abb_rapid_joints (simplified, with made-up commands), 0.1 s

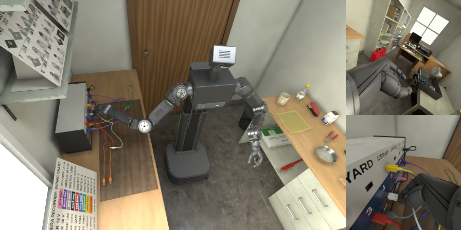R joints 27 40 118 76 -60 -50 77, -95 -789 126, -1 -61 -79, -100 6 -3, 0, tips 12 33 104, 15 41 105, 5 37 60, -8 34 54, -18 33 48. L joints -1 47 -22 128 3 -43 125, 501 181 202, 56 -74 -37, -76 -64 11, 13, tips 13 -21 104, 13 -57 105, 5 -36 63, -8 -34 55, -18 -33 50. Torso joints 809. Base. Camera 945 -485 1282, -63 18 -76, 19 98 8
T_ROB_R: MoveAbsJ [26.5,39.8,118.1,76.2,-59.6,-50.3,77.0], v10, fine, tool0;
T_ROB_R: g_MoveTo 0.0;
T_ROB_R: Set_thumb [11.7,33.4,104.2];
T_ROB_R: Set_index [14.7,41.5,104.9];
T_ROB_R: Set_middle [5.3,36.6,59.9];
T_ROB_R: Set_ring [-8.0,33.6,53.6];
T_ROB_R: Set_little [-17.7,32.8,48.5];
T_ROB_L: MoveAbsJ [-1.1,47.3,-21.5,128.1,2.7,-43.1,125.3], v10, fine, tool0;
T_ROB_L: g_MoveTo 12.9;
T_ROB_L: Set_thumb [12.8,-21.2,104.2];
T_ROB_L: Set_index [12.7,-57.1,105.2];
T_ROB_L: Set_middle [5.4,-36.3,62.6];
T_ROB_L: Set_ring [-8.3,-33.9,55.3];
T_ROB_L: Set_little [-18.2,-33.1,50.1];
Set_torso [809.2];
Set_base [0.0,0.0,0.0];

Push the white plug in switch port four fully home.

T_ROB_R: MoveAbsJ [26.2,40.7,117.8,74.0,-60.8,-50.1,78.8], v100, fine, tool0;
T_ROB_R: g_MoveTo 0.1;
T_ROB_R: Set_thumb [13.2,42.0,101.7];
T_ROB_R: Set_index [16.1,31.5,101.4];
T_ROB_R: Set_middle [5.3,36.6,58.4];
T_ROB_R: Set_ring [-8.1,33.6,52.0];
T_ROB_R: Set_little [-17.0,32.8,46.7];
T_ROB_L: MoveAbsJ [-0.9,47.2,-21.7,128.1,2.6,-43.2,125.3], v10, fine, tool0;
T_ROB_L: g_MoveTo 13.3;
T_ROB_L: Set_index [12.6,-56.9,105.2];
T_ROB_L: Set_middle [5.3,-37.1,61.9];
T_ROB_L: Set_little [-18.0,-33.3,49.2];
